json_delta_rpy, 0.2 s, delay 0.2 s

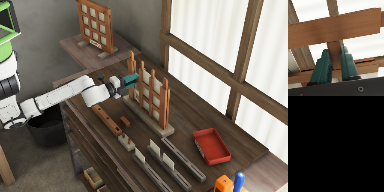R 899 -139 1042, 92 -40 0, 0 0 100, 21. Base. Camera -144 -819 1980, 66 40 -64, 51 -86 0

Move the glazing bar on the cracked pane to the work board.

{"arm": {"position": {"x": 0.0, "y": 0.1, "z": 22.2}, "grip": 0.18}}
